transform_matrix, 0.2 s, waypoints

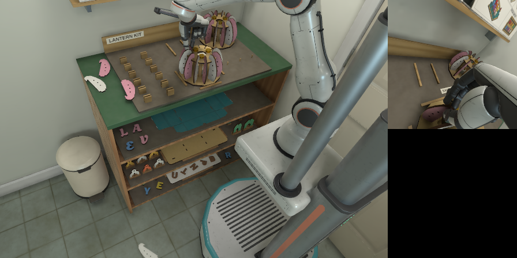R 690 114 1014, 3 -3 -100, 66 -75 4, 9, tips 21 52 176, 35 81 178, 10 82 178, -14 59 82, -31 57 74. Base. Camera -261 678 1699, 54 -37 -75, -49 -87 7
matrix: 0.747 0.664 0.032 0.690 0.665 -0.747 -0.031 0.114 0.003 0.045 -0.999 1.014; gripper: 0.009; thumb: 0.021 0.052 0.176; index: 0.035 0.081 0.178; middle: 0.010 0.082 0.178; ring: -0.014 0.059 0.082; little: -0.031 0.057 0.074
base: 0.000 0.000 0.000

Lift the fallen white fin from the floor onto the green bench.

matrix: 0.747 0.665 0.032 0.690 0.665 -0.746 -0.031 0.114 0.003 0.045 -0.999 1.033; gripper: 0.010; thumb: 0.021 0.051 0.176; index: 0.035 0.082 0.178; ring: -0.014 0.057 0.088; little: -0.030 0.056 0.080
